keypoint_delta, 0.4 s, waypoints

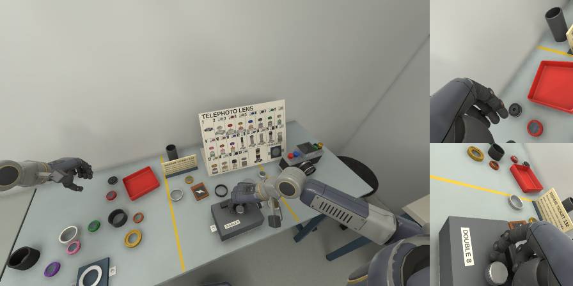R 91 609 271, 0 100 0, -96 0 29, 13, tips 0 27 124, 29 66 125, 7 45 69, -10 42 62, -22 41 56. L -444 510 321, 0 100 1, -6 1 -100, 31, tips 15 -24 124, 21 -69 125, 4 -70 125, -12 -70 122, -28 -72 110. Base. Camera 702, 0 71 71, 100 0 0

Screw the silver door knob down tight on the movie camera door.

R500500500488500504513500497t509519498i495482496m500500499r500500500l501500499 L501500500499500495500500504t500501500i500499500m500499500r500500500l500500500 B500500500
